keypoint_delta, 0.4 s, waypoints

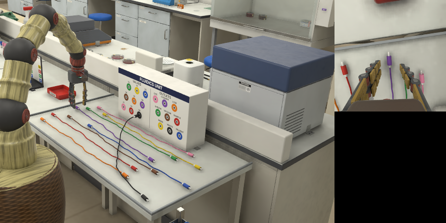R -426 846 2041, -3 100 4, 80 0 59, 52. Base. Camera 889, 2 39 92, 100 -4 0

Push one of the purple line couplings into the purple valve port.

R498504501523500517477500487 B500500500
